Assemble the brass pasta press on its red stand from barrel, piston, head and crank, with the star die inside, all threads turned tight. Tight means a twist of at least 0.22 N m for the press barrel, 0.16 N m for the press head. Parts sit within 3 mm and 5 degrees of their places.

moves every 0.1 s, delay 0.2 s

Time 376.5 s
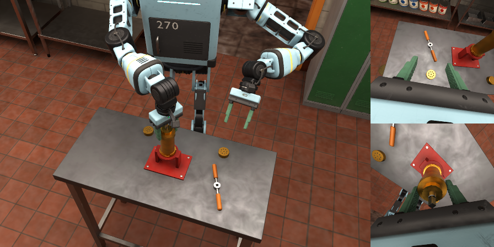C549 R487734448500600500415500447062e443682511 L551735459470567432409500540066e630702541

R501500499500551500500
R501500499500551500500
R501500499500551500500
R500500499500551501500
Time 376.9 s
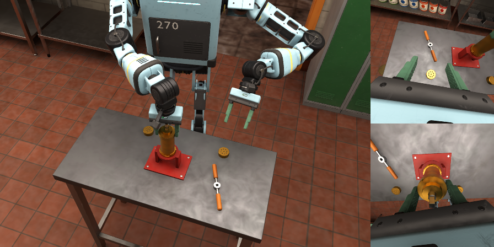C549 R487734448501600500402500522062e443683511 L551735459470567432409500540066e630702541

R500500499500551501500
R500500500500545501500e502505501
R500500500500538501500
R500500500500531500500
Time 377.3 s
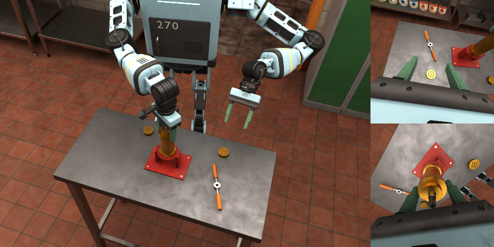C549 R487734448501600500445500583062e443684511 L551735459470567432409500540066e630702541

R500500500500526500500
R500500500500521500500
R500500500500516500500
R500500500500512500500
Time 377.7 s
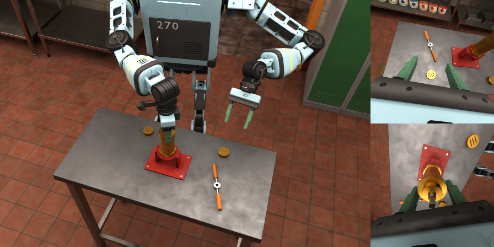C549 R487734448500600500486500599062e443685512 L551735459470567432409500540066e630702541

R500500500500509500500
R500500500500506500500
hold
hold
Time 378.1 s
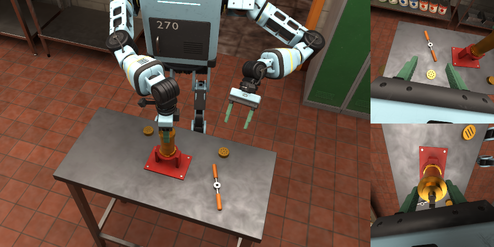C549 R487734448500600500502500600062e443685512 L551735459470567432409500540066e630702541

R500500500500500500526
hold
hold
hold
